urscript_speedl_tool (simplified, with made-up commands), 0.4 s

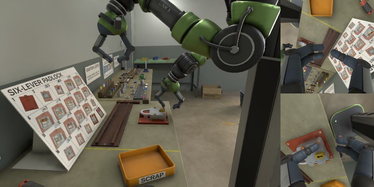R 137 325 782, -2 100 0, 94 2 -34, 39, tips 0 -28 130, 12 28 130, -12 28 131. L -83 67 552, 0 100 0, -97 0 -25, 15, tips 0 17 129, 12 -15 131, -12 -15 131. Base. Camera 372, -1 30 95, 100 2 0

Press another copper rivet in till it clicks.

right: speedl(in_tool([-0.008, -0.094, -0.018, -0.11, 0.01, -0.55]), a=5)
right: rq_move(169)
right: set_thumb([0.000, 0.008, -0.008])
right: set_index([0.000, 0.000, 0.000])
right: set_middle([0.000, 0.000, 0.000])
left: speedl(in_tool([-0.002, 0.001, 0.001, 0.00, 0.00, 0.00]), a=5)
left: rq_move(224)
left: set_thumb([0.000, 0.000, 0.000])
left: set_index([0.000, 0.000, 0.000])
left: set_middle([0.000, 0.000, 0.000])
set_base([0.000, 0.000, 0.000])
